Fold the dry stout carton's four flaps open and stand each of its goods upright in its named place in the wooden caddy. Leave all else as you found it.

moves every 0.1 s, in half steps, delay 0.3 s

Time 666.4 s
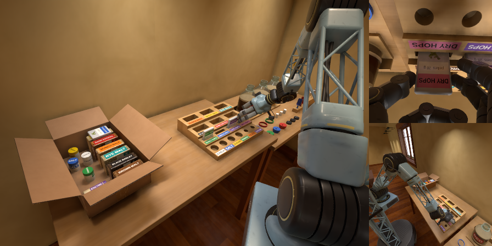C533 R594639505457574551422498437057t500464676i530552678m500544679r470475619e596500399

R498504500
hold
hold
hold
hold
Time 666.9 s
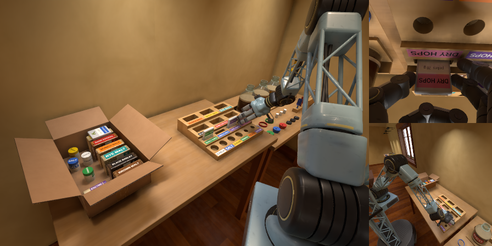C533 R594643505457574551422498437057t500464676i530552678m500544679r470475619e597503400

Rt500490500i500502500m500508500
Rt500489501
Rt500487501m500508500
Rt500490500m500506500
Rt500494499m500502500
Rt500499499
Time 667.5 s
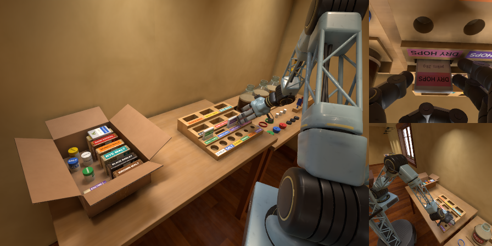C533 R594643505457574551422498437070t500456677i530554678m500550679r470475619e597503400

hold
hold
hold
hold
hold
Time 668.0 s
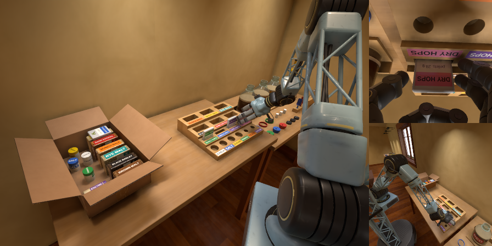C533 R594642505457574551422498437080t500450676i530554678m500553679r470475619e597503400

hold
hold
hold
hold
hold
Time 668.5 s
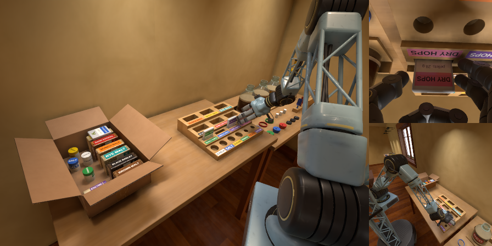C533 R594643505457574551422498437079t500451676i530554678m500553679r470475619e597503400

R500496500500498500500t500501500m500500499
R500476500498492498500
R498452500497484495500
R488422498496468489500
R480404497493452483500
R461402492492434474500
R443412487491418468500
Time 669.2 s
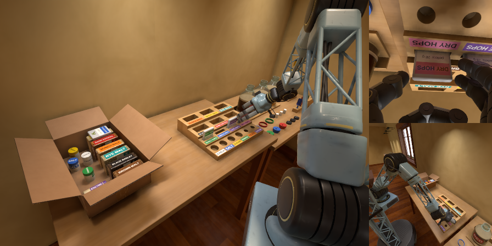C533 R593633505454577544431500428079t500451676i530554678m500553678r470475619e593499398

R430432481491408466500
R422452480491406464500
R416470477493406465500e433508512
R411482474495406465500
R411490472504404472500
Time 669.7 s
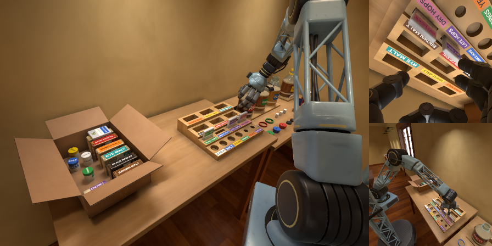C533 R580614500458590510489505401079t500451676i530554678m500553678r470475619e580495397

R407494470513402480500
R408494466519402485500
R408494466520404487500e462464456
R408494466518404487500e470464455
R412496466518406489500
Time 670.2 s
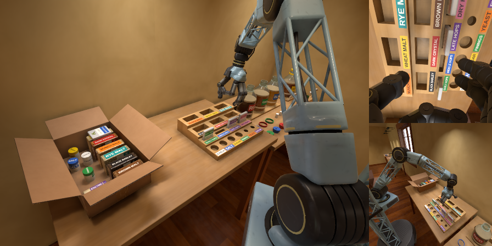C533 R558611492486599490570503429079t500451676i530554678m500553678r470475619e563494396

R410494466513404494500
R410494466504402499500
R412496468500402500500
R412496468500404500500
R412494468500402502500e502498498
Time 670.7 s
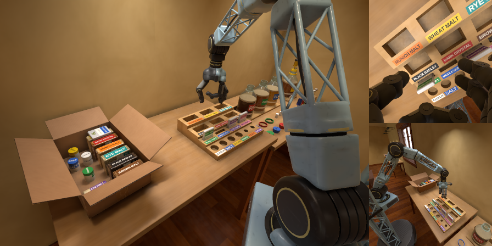C533 R532609483500600500598500520079t500451676i530554678m500553678r470475619e554485384

R412494468498402502500e506502503
R414496469498402502500e501504504
R410496468500402502500e495504505
R410494466500402502500e495506509
R412496468498402502500e494510511
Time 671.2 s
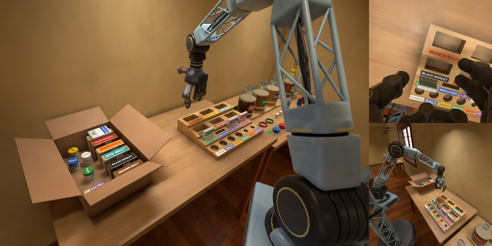C533 R511608475500600500552500585079t500451676i530554678m500553678r470475619e554484383

R412496468498402502500e492512515
R412496466500402502500e491514517
R412496466500402500500e489516519
R412496468500402500500e487522522
R410496468498402502500
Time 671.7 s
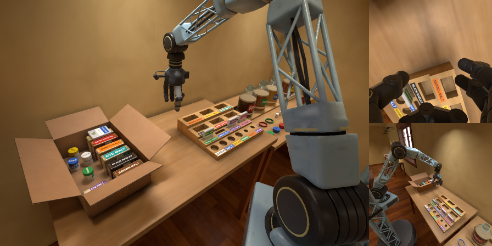C533 R487607466500600500464500593079t500451676i530554678m500553678r470475619e552486385

R412496468498402502500
R412496466500402502500
R410496466502402502500e478530527
R410496466504402503500e480532527
R412496468504404503500
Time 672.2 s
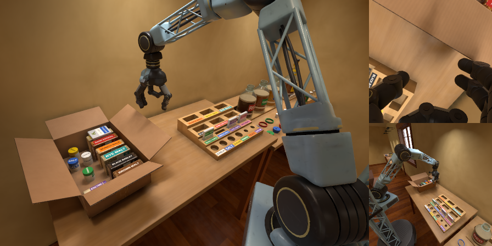C533 R461605457500600500402500519079t500451676i530554678m500553678r470475619e546493393

R412496468504402503500
R410496466504402503500
R412496466502402502500e467542529
R412496468502402502500e463550531
R415504471500404500500e455554528
